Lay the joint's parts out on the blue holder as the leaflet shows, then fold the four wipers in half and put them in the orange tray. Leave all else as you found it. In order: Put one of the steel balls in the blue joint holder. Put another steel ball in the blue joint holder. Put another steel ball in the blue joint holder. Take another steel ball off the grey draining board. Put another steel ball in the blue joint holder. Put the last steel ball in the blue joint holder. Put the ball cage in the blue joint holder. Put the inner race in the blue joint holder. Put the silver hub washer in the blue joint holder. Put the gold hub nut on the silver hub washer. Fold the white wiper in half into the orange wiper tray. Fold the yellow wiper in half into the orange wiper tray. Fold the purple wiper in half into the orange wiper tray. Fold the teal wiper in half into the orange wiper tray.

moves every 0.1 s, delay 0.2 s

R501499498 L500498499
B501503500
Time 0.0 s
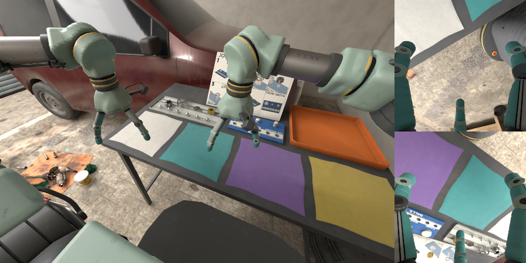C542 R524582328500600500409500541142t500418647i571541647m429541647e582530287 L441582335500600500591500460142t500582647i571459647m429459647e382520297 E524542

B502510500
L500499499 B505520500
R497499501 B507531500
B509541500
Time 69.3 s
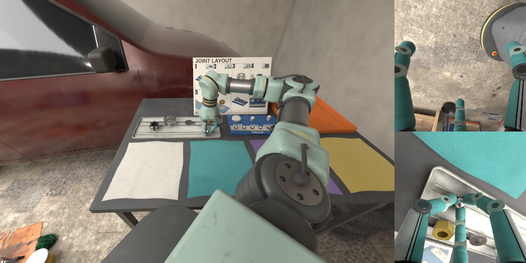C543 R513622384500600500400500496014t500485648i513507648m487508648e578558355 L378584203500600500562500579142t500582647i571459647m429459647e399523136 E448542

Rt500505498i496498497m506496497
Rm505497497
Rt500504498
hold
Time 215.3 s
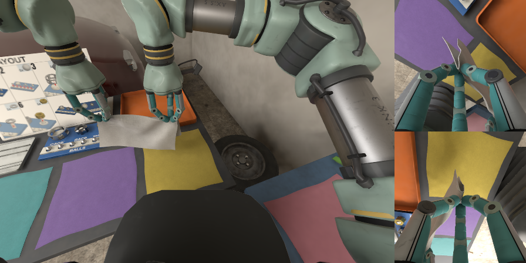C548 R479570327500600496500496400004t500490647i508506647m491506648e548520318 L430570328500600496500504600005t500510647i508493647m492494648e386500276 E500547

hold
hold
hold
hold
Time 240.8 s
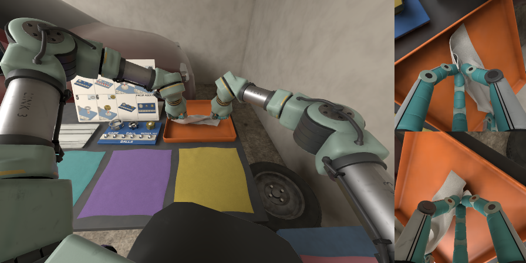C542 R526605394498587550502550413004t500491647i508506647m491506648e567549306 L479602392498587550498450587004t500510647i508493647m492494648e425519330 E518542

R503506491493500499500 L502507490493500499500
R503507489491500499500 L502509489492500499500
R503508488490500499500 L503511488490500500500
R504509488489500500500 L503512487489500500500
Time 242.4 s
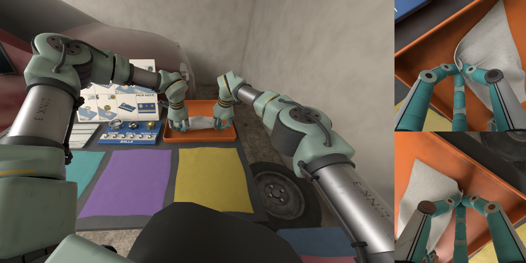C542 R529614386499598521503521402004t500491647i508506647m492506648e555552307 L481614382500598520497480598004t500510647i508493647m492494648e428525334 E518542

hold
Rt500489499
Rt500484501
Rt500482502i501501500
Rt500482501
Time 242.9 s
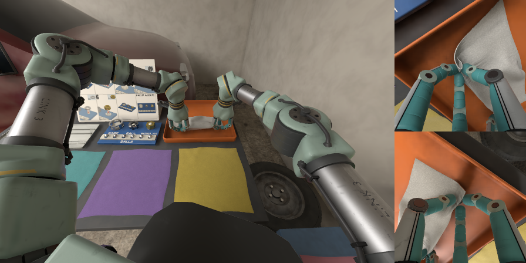C542 R529614386499598521503521402015t500482645i512507646m488507647e555552307 L481614382500598520497480598004t500510647i508493647m492494648e428525334 E518542

Rt500484500
hold
hold
hold
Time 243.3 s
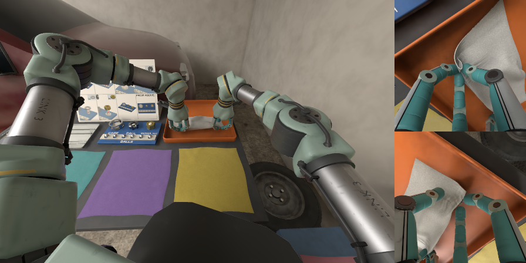C542 R529614386499598521503521402030t500461647i513508646m487508647e555552307 L481614382500598520497480598004t500510647i508493647m492494648e428525334 E518542

hold
Lt500508499i506499499m494499499
Lt500509498
Lt500510498
Lt500514500
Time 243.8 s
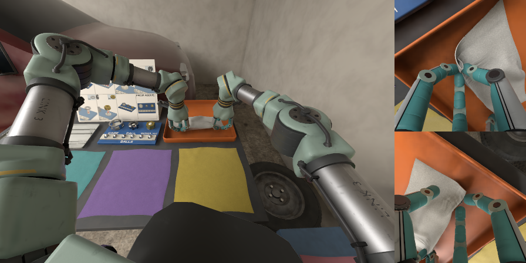C542 R529614386499598521503521402034t500455646i513508646m487508647e555552307 L481614382500598520497480598005t500511647i508493647m492494647e428525334 E518542

Lt500517501m499499500
Lt500519501
Lt500517500
Lt500511500
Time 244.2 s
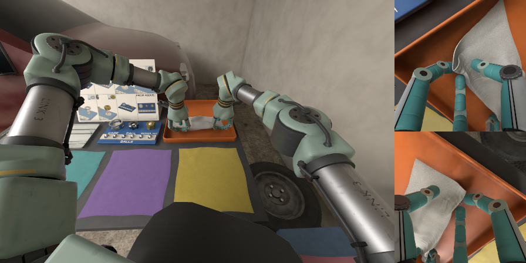C542 R529614386499598521503521402034t500455646i513508646m487508647e555552307 L481614382500598520497480598025t500531646i513492646m487493647e428525334 E518542

hold
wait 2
R501495496 L500495498
R501490496499500500500 L500491498
R501484495 L500485497499500500500
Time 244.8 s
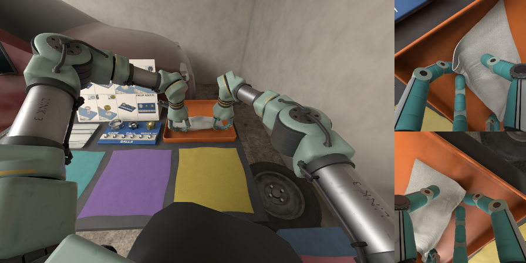C542 R529614386499598521503521402034t500455646i513508646m487508647e555552307 L481614382500598520497480598035t500545646i514492646m487492647e428525334 E518542

R500480495498500500500 L501481496498500500500e501496499
R501476493498500500500 L501477495e501494498
R501473492497500500500 L501473494498500501500e501491497
R503470488 L502470492498500501500
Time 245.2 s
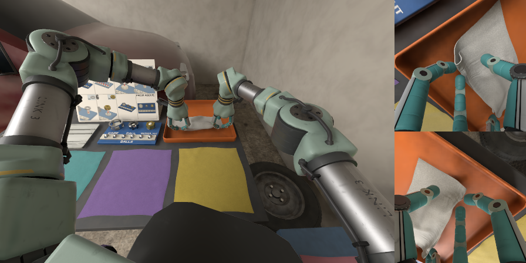C542 R529611385499598520503520402034t500455646i513508646m487508647e554550307 L481611382500598520497480598035t500545646i514492646m487492647e428523333 E518542

R504468484498500499500 L502468489497500500500
R505469481498500500500 L503469487
R504471481498500500500 L503471486498500500500
R504475483498500500500 L502474487
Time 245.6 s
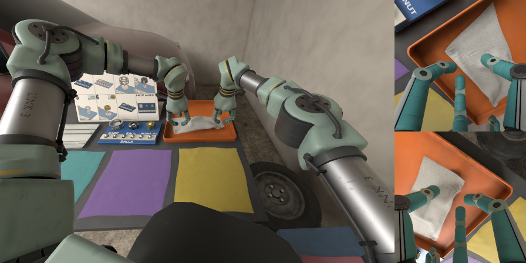C542 R529601383500599517503517402034t500455646i513508646m487508647e556544306 L481601380499599517497483598035t500545646i514492646m487492647e427519331 E518542

R503479485 L502478489498500500500
R502483487 L501482491
R502487490499500500500 L501486493
R502491493 L501491495
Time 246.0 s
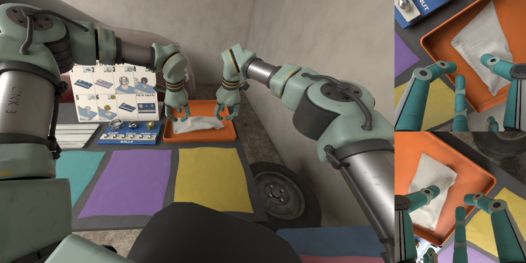C542 R530593378500599515503515401034t500455646i513508646m487508647e562537305 L482593376500599515497485599035t500545646i514492646m487492647e426514328 E518542

hold
hold
hold
Li497502500m503502500
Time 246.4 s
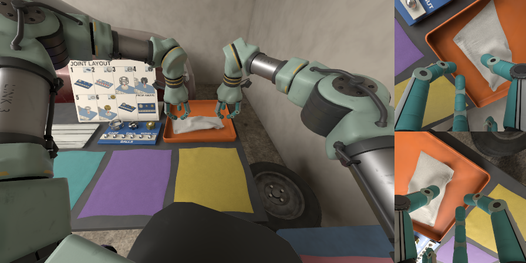C542 R530589376500599514503514401034t500455646i513508646m487508647e564535304 L482590375500599514497486599035t500545646i514492646m487492647e426512327 E518542

hold
hold
Li498501500
hold
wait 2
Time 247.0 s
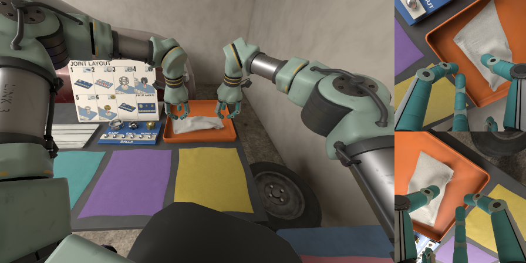C542 R531589376500599514503514401034t500455646i513508646m487508647e564535304 L482590374500599514497486599030t500545646i510494647m489494647e426512327 E518542

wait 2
L501503501
L502510504501500501500
L504519509503500501500
L505526513504500500500
L506534516505500500500e509527515
L506539516505500500500e510533517
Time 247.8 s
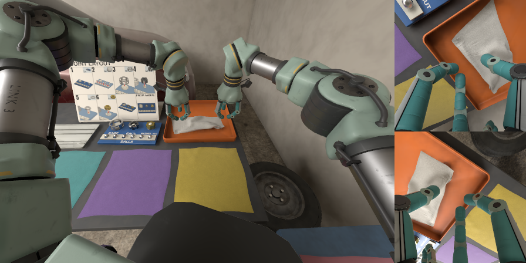C542 R531589376500599514503514401034t500455646i513508646m487508647e564535304 L482593376499599515497485599030t500545646i510494647m489494647e427513328 E518542

L504540513e507533515
L502536508e506528512
L501524503
hold
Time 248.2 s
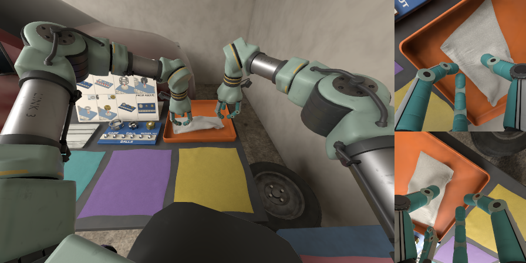C542 R531589376500599514503514401034t500455646i513508646m487508647e564535304 L484603381499598519497481598030t500545646i510494647m489494647e430522333 E518542

hold
L500499498501500500500
hold
L500499499
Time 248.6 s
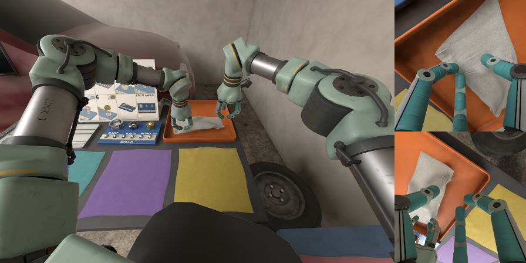C542 R531589375500599514503514401034t500455646i513508646m487508647e564535304 L484612383499598520497480598030t500545646i510494647m489494647e430526334 E518542

hold
hold
hold
L500501499502500500500
L500504499505500500500
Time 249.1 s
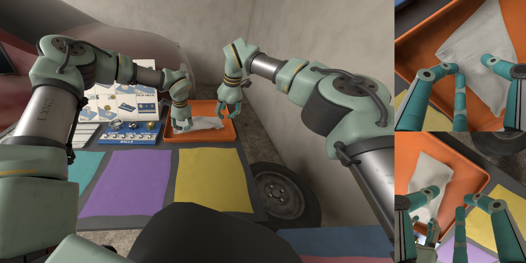C542 R531589376500599514503514401034t500455646i513508646m487508647e564535304 L484612383499598521497479598030t500545646i510494647m489494647e430526334 E518542

L500507500507500500500
L500507499507500500500
L500505499
hold
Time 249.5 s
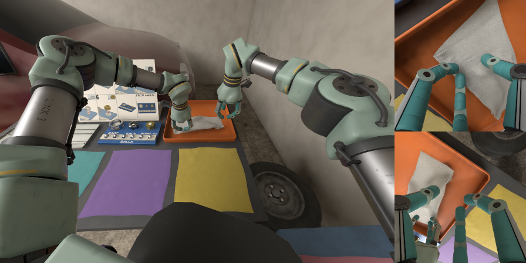C542 R531589376500599514503514401034t500455646i513508646m487508647e564535304 L484614383499597526497474597030t500545646i510494647m489494647e430526334 E518542

hold
hold
L501499499
L501500499
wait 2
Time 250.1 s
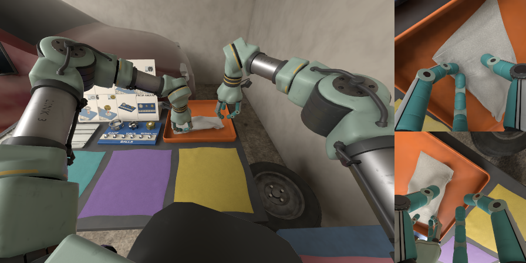C542 R531589376500599514503514401034t500455646i513508646m487508647e564535304 L484615383499596529497471596030t500545646i510494647m489494647e429527334 E518542

hold
L498499498
L496499497
L495498496
L494498496
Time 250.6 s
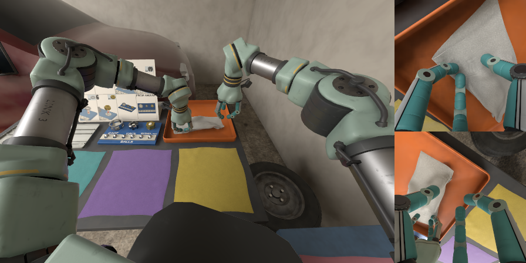C542 R531589376500599514503514401034t500455646i513508646m487508647e564535304 L484615383499596529497471596030t500545646i510494647m490494647e429527335 E518542

L495498495
L495499496
hold
hold
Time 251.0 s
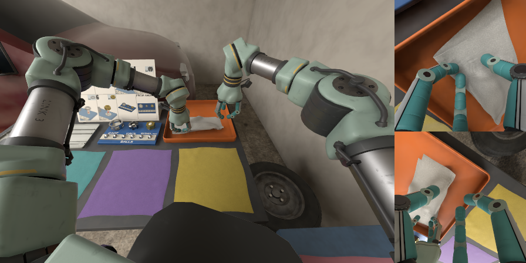C542 R531589376500599514503514401034t500455646i513508646m487508647e564535304 L482615383499596529497471596029t500545646i510495646m489494647e427527334 E518542

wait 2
L500498498
Ri509505500m503498500
Ri508504499
Ri508505500
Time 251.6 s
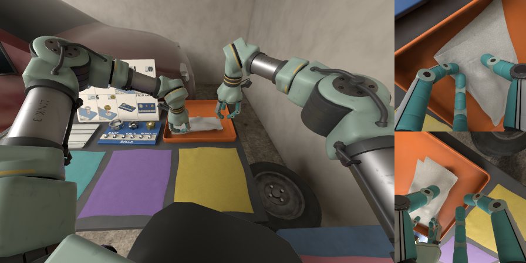C542 R531589376500599514503514401034t500455646i513508646m487508647e564535304 L481615382499596529497471596029t500545646i510495646m489494647e427527334 E518542

Ri510506500
Ri511506501
hold
hold
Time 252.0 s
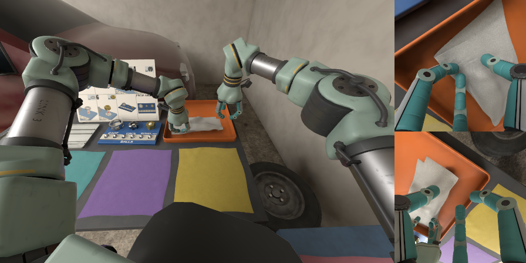C542 R531589376500599514503514401041t500455646i524514646m490506647e564535304 L481615382499596529497471596029t500545646i510495646m489494647e426527334 E518542

hold
Ri501501500
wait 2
R499502504502500500500
R496506511504500501500
R493512521507500501500
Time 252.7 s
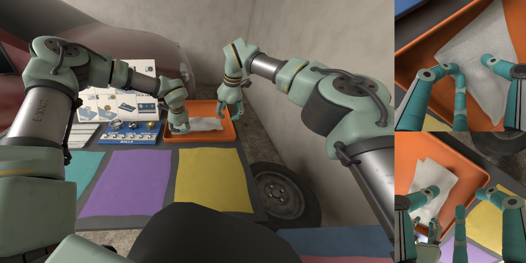C542 R531589376500599514503514401046t500455646i531518647m490506647e564535304 L481615382499596529497471596029t500545646i510495646m489494647e427526334 E518542

R490516528509500501500
R490517531510500500500
R490516530510500500500
R491514528511500500500
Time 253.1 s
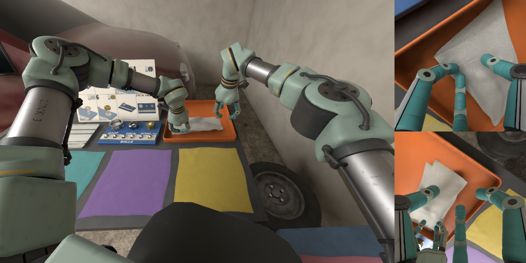C542 R529593382499598520503520402046t500455646i531518647m490506647e558538306 L481615382499596529497471596029t500545646i510495646m489494647e426527334 E518542

R493513523510500501500
R496509513e462517497
hold
R500500498
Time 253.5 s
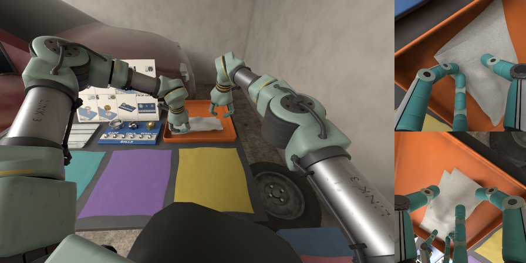C542 R526598392499596530503530405046t500455646i531518647m490506647e545545306 L481615382499596529497471596029t500545646i510495646m489494647e427526334 E518542

hold
hold
hold
hold
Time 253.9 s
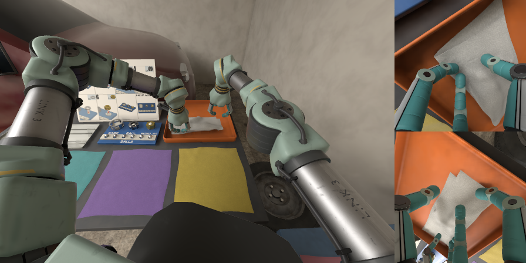C542 R525599395499594533503534406046t500455646i531518647m490506647e539547306 L481615382499596529497471596029t500545646i510495646m489494647e427526334 E518542

R501500497503500499500e522502504
R501502497505500499500e539501504
R501504498509500500500
R501506499512500501500
R498508501515500501500
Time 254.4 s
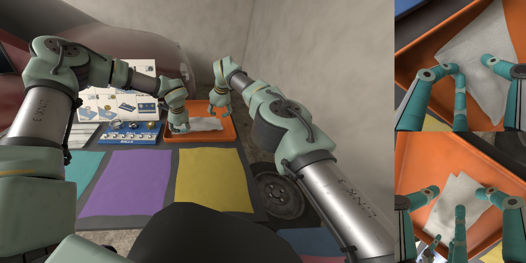C542 R525600396499594535503535406046t500455646i531518647m490506647e545547306 L481615382499596529497471596029t500545646i510495646m489494647e427526334 E518542

R496510503517499501500
R495511504518499501500
R496513504518499501500 L500499499
R497517505514500501500
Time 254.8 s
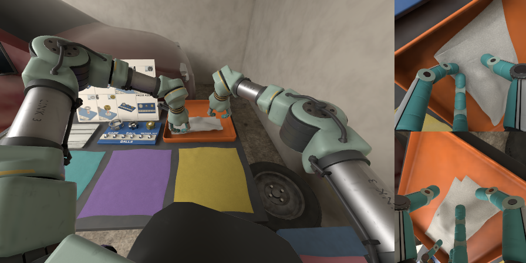C542 R524602397499587550503550413046t500455646i531518647m490506647e560549307 L481615382499596529497471596029t500545646i510495646m490494647e426526334 E518542

R497520505509500501500
R498521505
R498518504
R499512502
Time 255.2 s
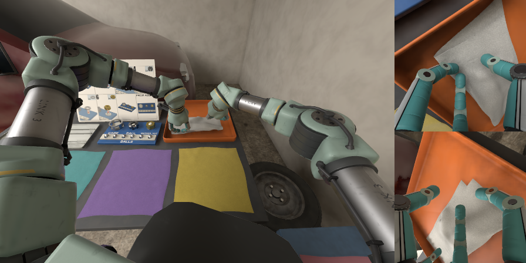C542 R523607400499578563503563422046t500455646i531518647m490506647e566554306 L481615382499596529497471596029t500545646i510495646m490494647e426526334 E518542

hold
hold
R501498498
hold
